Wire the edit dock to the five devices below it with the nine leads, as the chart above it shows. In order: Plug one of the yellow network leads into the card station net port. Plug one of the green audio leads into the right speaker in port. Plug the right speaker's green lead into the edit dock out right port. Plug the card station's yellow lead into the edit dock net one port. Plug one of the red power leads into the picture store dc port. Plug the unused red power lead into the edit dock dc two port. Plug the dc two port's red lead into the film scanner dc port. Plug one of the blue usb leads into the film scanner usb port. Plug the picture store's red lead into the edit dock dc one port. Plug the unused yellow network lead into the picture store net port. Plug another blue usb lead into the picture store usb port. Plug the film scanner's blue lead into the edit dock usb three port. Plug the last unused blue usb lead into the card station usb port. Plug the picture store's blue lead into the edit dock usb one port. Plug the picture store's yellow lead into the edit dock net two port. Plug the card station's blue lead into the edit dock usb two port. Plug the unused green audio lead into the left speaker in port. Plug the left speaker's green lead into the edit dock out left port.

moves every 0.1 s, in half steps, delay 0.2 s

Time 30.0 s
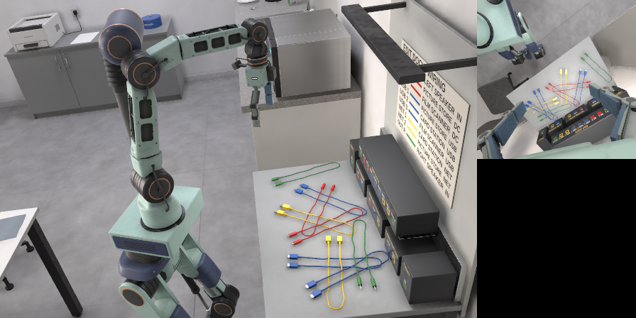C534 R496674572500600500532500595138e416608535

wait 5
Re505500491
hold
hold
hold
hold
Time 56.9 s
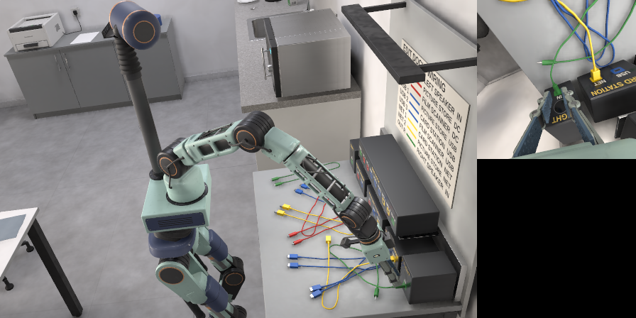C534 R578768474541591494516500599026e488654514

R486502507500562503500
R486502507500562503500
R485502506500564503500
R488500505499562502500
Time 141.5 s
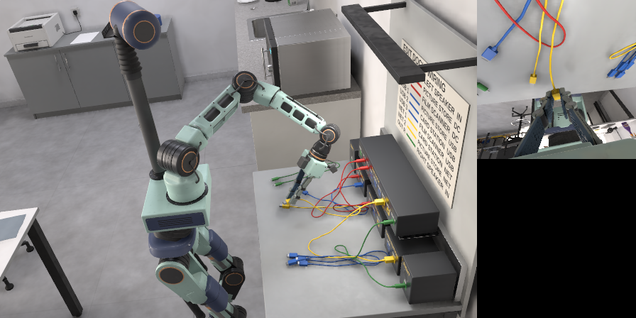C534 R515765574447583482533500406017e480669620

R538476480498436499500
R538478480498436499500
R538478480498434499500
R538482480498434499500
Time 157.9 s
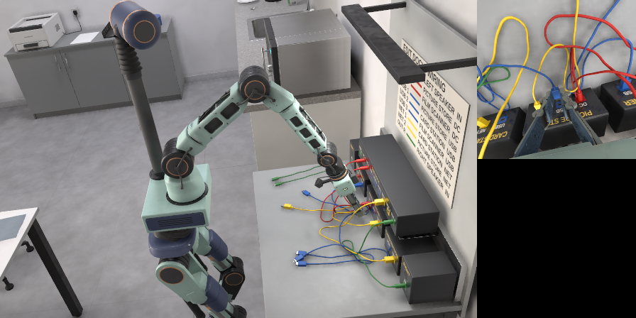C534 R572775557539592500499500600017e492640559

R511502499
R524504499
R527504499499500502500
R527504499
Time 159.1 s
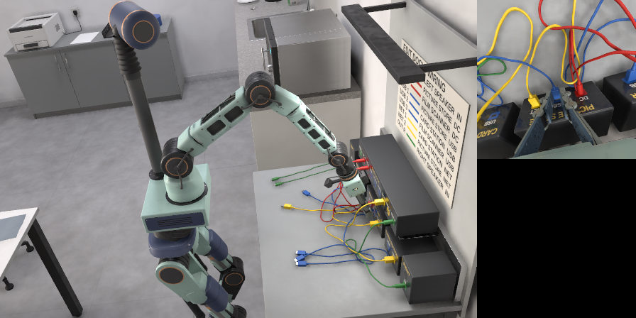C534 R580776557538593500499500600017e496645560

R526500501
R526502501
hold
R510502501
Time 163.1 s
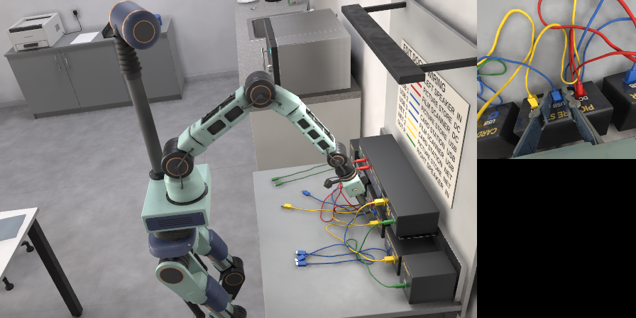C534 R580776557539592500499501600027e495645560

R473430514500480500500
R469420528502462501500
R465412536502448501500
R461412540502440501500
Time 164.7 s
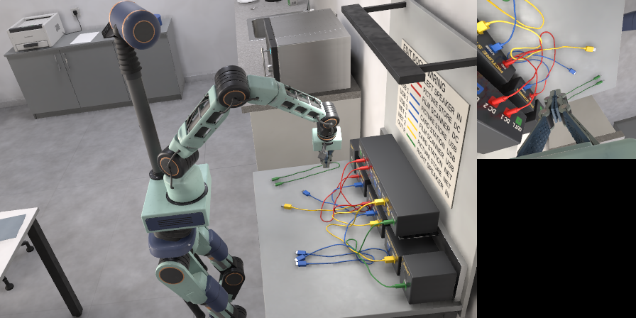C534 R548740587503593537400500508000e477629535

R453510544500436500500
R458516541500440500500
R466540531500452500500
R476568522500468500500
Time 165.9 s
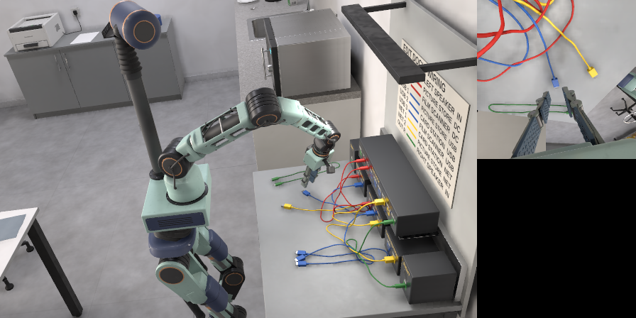C534 R533770602476593529422500437031e496650539

R497522503
R495542506500498500500
R494550508
R498546506
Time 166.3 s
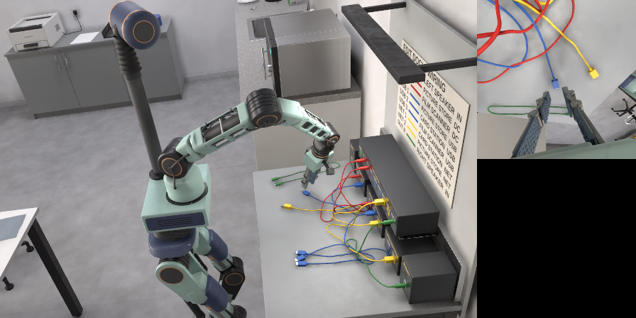C534 R532773602476593529422500437031e497651539

R497542503
R500536500
R500520500
hold
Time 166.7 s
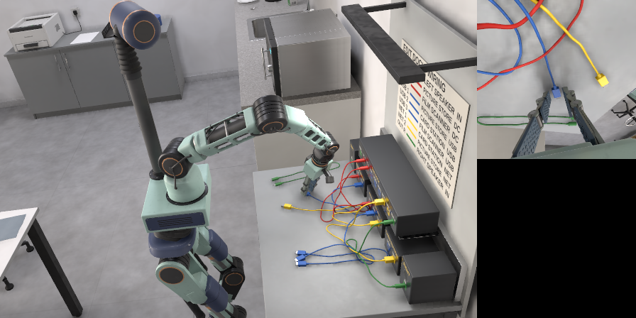C534 R532783603476593528423500436031e501657540

R498506499500500500490
R498506499500500500490
R500506500500500500490
R499506502500500500473
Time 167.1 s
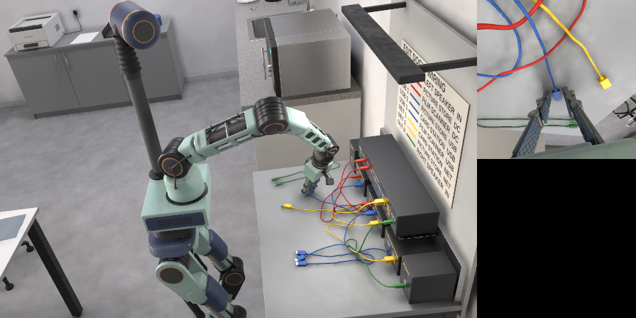C534 R532784603476593529423500436030e501658540

hold
hold
hold
hold
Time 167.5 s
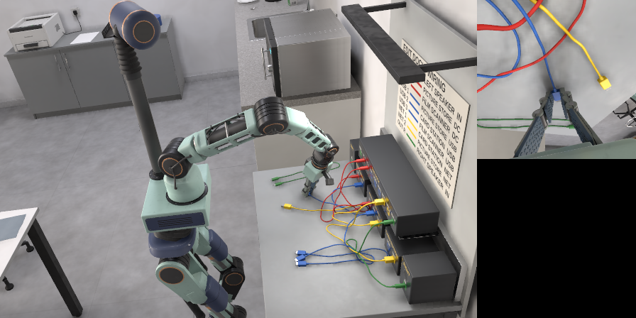C534 R532784603476593529423500436017e501658540

hold
hold
R500476500
R497448495500506500500
R488432477500524500500
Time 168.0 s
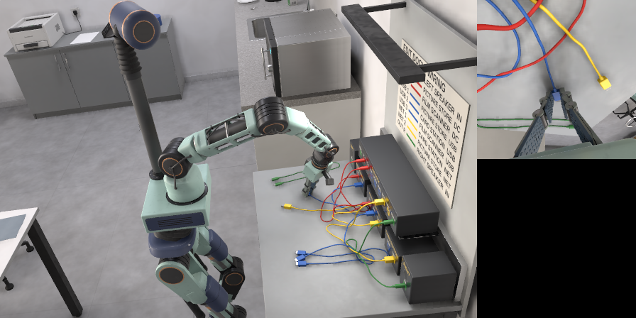C534 R532784603476593529423500436017e501658540

R476436457500542503500
R471446442500558503500
R471456434502564501500
R480460431500566500500
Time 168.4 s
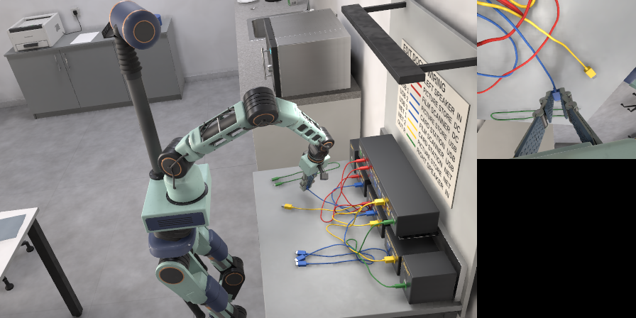C534 R529772598482593532413500451017e493646535

R490460424499566502500
R506462421500564503500
R519462417500564503500
R532462415499564502500
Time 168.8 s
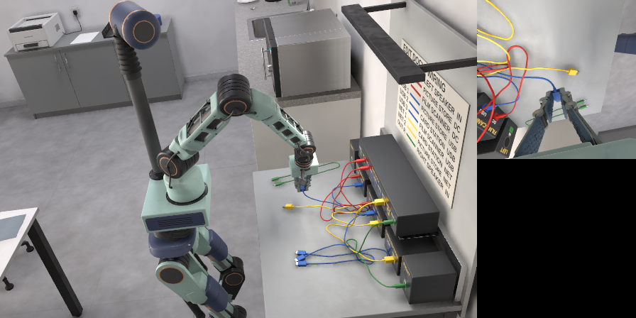C534 R525763585498593537400501492017e476631528

R540462414499564502500
R547464419500566500500
R553464427500566500500
R561464439498566499500
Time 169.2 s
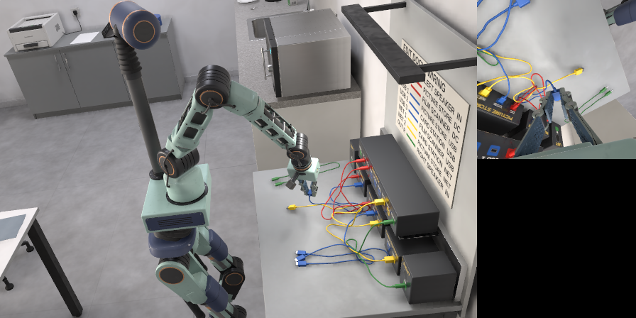C534 R531754564517593533411500546017e463623527

R571464452498566499500
R576466465498566499500
R583466473498566499500
R585468480498562499500
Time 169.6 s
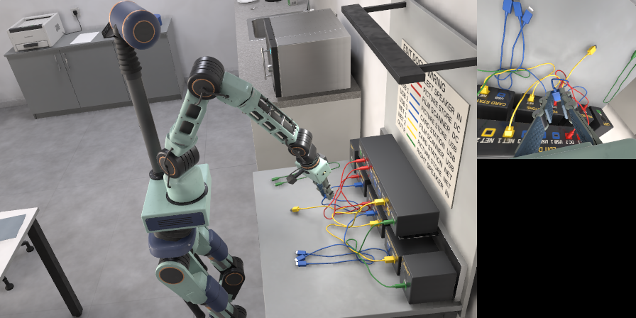C534 R544746551531592522445499583017e460619534

R585476482498558499500
R573494488498540499500
R556510495498520499500
R531512497498508499500
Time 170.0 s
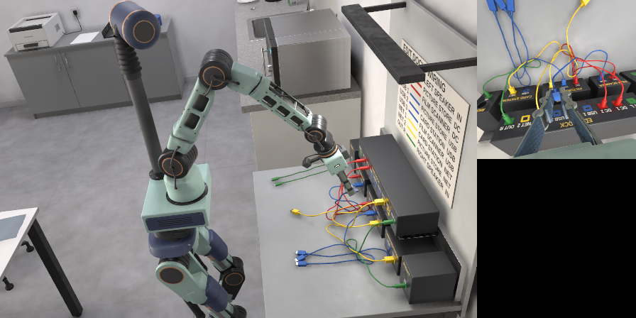C534 R563739545538592505489499599017e468620548

hold
R500500500
hold
hold
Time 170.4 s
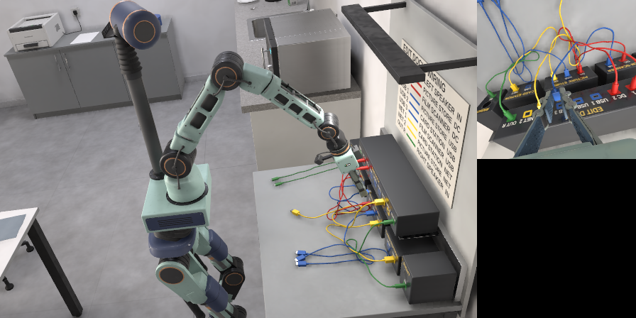C534 R571741545538592500499500600017e474623551

R507502501
R518504500500498500500
R527506499
R527506499501498498500
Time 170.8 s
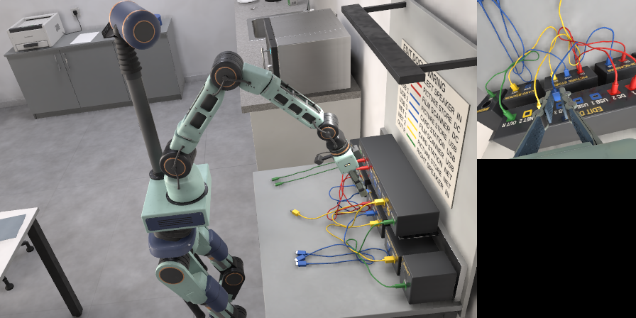C534 R571741545539592500498500600017e474624551

R521506499501498498500
R516506500
R514506502
R519502503
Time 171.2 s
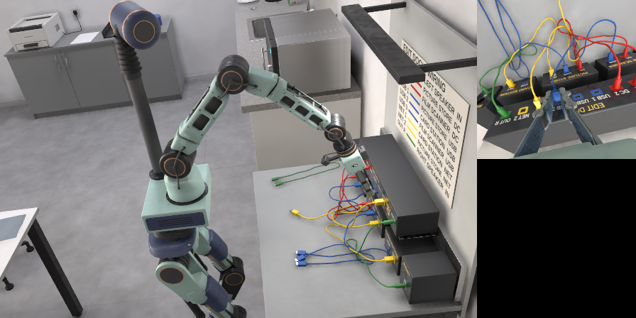C534 R577742545539592501497500600017e478627550

R517500501
hold
hold
hold
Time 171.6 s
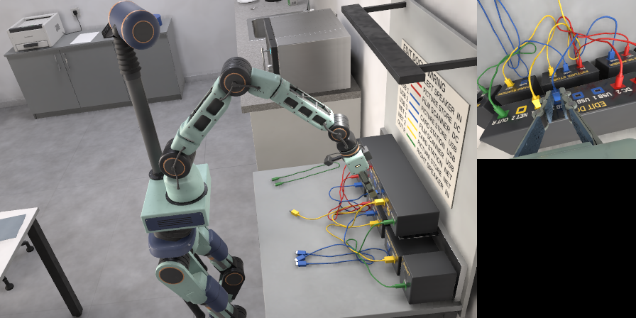C534 R578742545538593501497500600017e480628550

R517502501
R523502501
R526502501
R523502501
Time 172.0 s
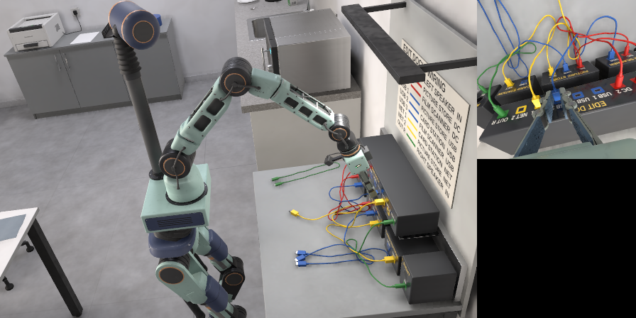C534 R579742545538593502497500600017e480629550

hold
hold
R513502500
R504502501
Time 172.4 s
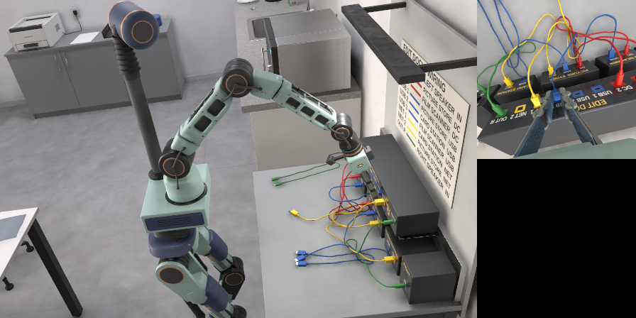C534 R580742545537593502497499600017e481630550

R500502500
R497502500
hold
hold
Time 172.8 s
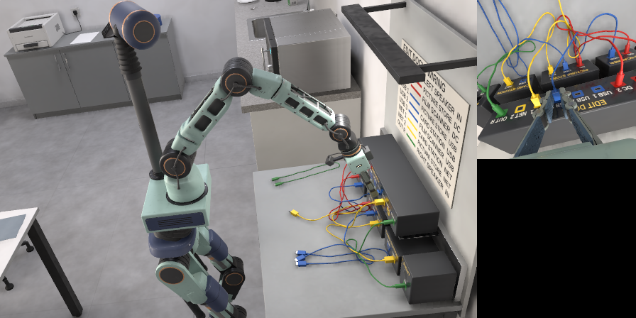C534 R580742545539592501497500600017e480628550

hold
hold
R499500502500500503510
R500502500
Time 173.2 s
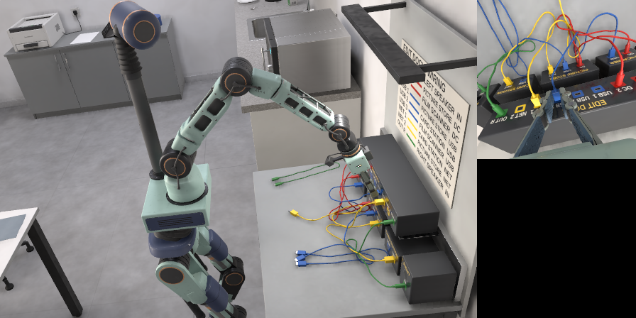C534 R579742545539592501497500600017e480628550

hold
hold
R500498500
hold
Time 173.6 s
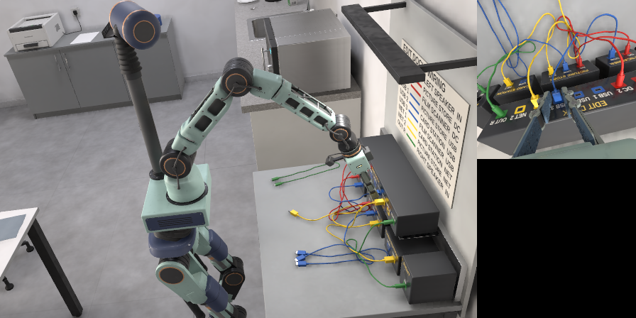C534 R579743545538592502497500600027e480629550

hold
hold
R487476500
R473454498
R449450496500504500500
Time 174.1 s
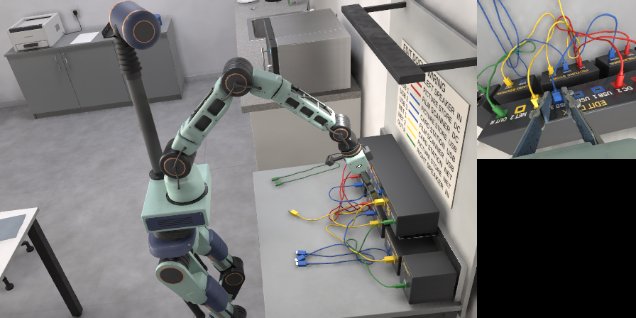C534 R579743545538592502497500600027e480629550

R430464494500514500504
R435486485500534500500
R448508478499554502500
R464522475499566502500
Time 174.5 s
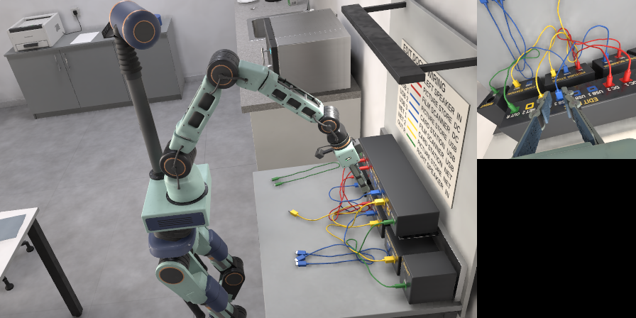C534 R569733544539592500502500600027e469620552

R468524476499568502500
R465524473499568502500
R468524473499566502500
R465526473499568502500
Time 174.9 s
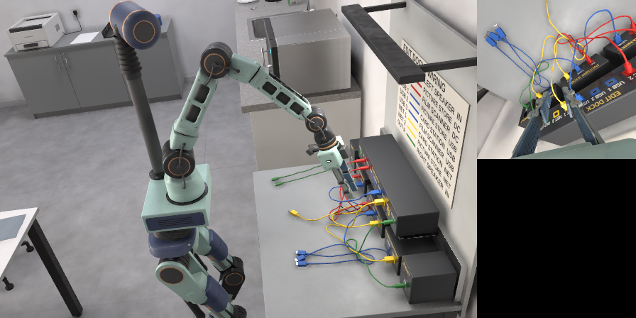C534 R559737539535592483546499589031e467619564

R466524475499568502500
R465524476500568500500
R465524476500568500500
R465524476499566502500
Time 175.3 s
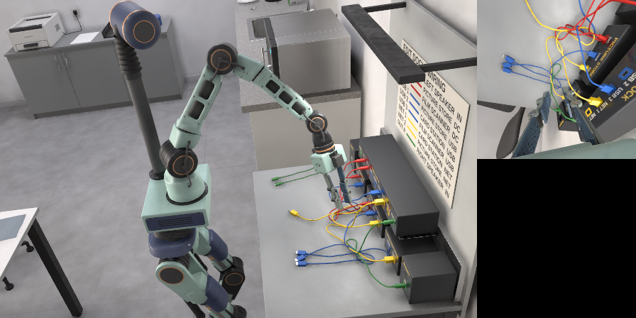C534 R552742533521592468583500555031e471623576

R466524475499568502500
R465524476500566500500
R465524476500568500500
R465524476500568500500
